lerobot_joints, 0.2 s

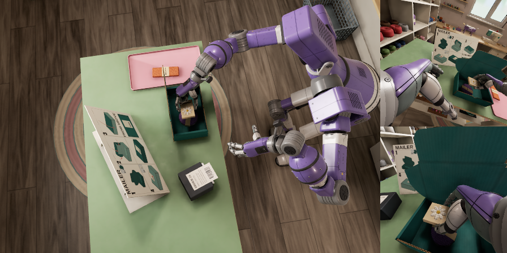R joints 93 19 -41 90 46 -73 58, 649 19 911, 0 57 -82, 100 0 0, 34, tips 15 13 124, 15 80 126, 6 44 63, -10 43 55. L joints 72 74 2 131 85 -83 93, 461 236 1058, 22 -70 -68, -88 -45 17, 96, tips 15 12 123, 21 -106 124, 4 -106 125, -13 -107 122. Torso joints 299. Base. Camera 706 690 2435, -4 -36 -93, -99 15 -2
{"right_j1.pos": 92.6, "right_j2.pos": 18.7, "right_j3.pos": -41.0, "right_j4.pos": 89.9, "right_j5.pos": 46.2, "right_j6.pos": -73.4, "right_j7.pos": 57.8, "right_grip.pos": 36, "right_thumb_x.pos": 14.9, "right_thumb_y.pos": 12.8, "right_thumb_z.pos": 124.4, "right_index_x.pos": 15.3, "right_index_y.pos": 79.9, "right_index_z.pos": 125.5, "right_middle_x.pos": 6.0, "right_middle_y.pos": 44.5, "right_middle_z.pos": 63.1, "right_ring_x.pos": -9.9, "right_ring_y.pos": 43.1, "right_ring_z.pos": 55.4, "left_j1.pos": 71.6, "left_j2.pos": 73.6, "left_j3.pos": 1.5, "left_j4.pos": 131.2, "left_j5.pos": 84.8, "left_j6.pos": -83.2, "left_j7.pos": 92.8, "left_grip.pos": 100, "left_thumb_x.pos": 15.0, "left_thumb_y.pos": 12.0, "left_thumb_z.pos": 123.1, "left_index_x.pos": 21.1, "left_index_y.pos": -105.6, "left_index_z.pos": 124.2, "left_middle_x.pos": 4.0, "left_middle_y.pos": -106.2, "left_middle_z.pos": 125.3, "left_ring_x.pos": -12.6, "left_ring_y.pos": -106.9, "left_ring_z.pos": 121.5, "t1.pos": 299.1, "forward.pos": 0.0, "left.pos": 0.0, "turn_left.pos": 0.0}

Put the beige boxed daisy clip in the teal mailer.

{"right_j1.pos": 89.3, "right_j2.pos": 18.9, "right_j3.pos": -41.6, "right_j4.pos": 89.5, "right_j5.pos": 44.6, "right_j6.pos": -70.2, "right_j7.pos": 56.9, "right_grip.pos": 20, "right_thumb_x.pos": 16.3, "right_thumb_y.pos": 33.5, "right_thumb_z.pos": 121.3, "right_index_x.pos": 17.0, "right_index_y.pos": 59.8, "right_index_z.pos": 122.4, "right_middle_x.pos": 6.0, "right_middle_y.pos": 44.6, "right_middle_z.pos": 63.1, "right_ring_x.pos": -9.9, "right_ring_y.pos": 43.1, "right_ring_z.pos": 55.3, "left_j1.pos": 71.6, "left_j2.pos": 73.6, "left_j3.pos": 1.5, "left_j4.pos": 131.2, "left_j5.pos": 84.8, "left_j6.pos": -83.2, "left_j7.pos": 92.8, "left_grip.pos": 100, "left_thumb_x.pos": 15.0, "left_thumb_y.pos": 12.0, "left_thumb_z.pos": 123.1, "left_index_x.pos": 21.1, "left_index_y.pos": -105.6, "left_index_z.pos": 124.2, "left_middle_x.pos": 3.9, "left_middle_y.pos": -106.2, "left_middle_z.pos": 125.3, "left_ring_x.pos": -12.6, "left_ring_y.pos": -106.9, "left_ring_z.pos": 121.5, "t1.pos": 299.0, "forward.pos": 0.1, "left.pos": -0.2, "turn_left.pos": 0.0}
